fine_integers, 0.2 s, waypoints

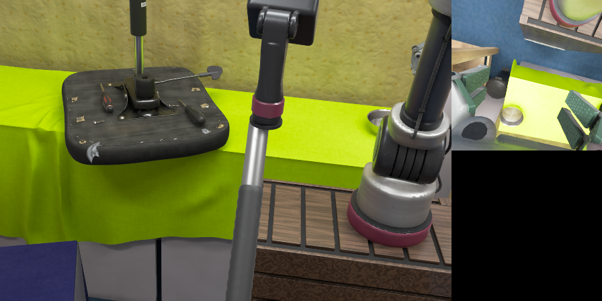R 515 -185 357, 3 1 -100, 4 100 1, 112. Camera -688 214 830, 84 7 -53, 12 -99 6
51526,-18456,35652,581,31098,96,11200

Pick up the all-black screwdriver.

53821,-15989,34605,2280,30083,574,11194
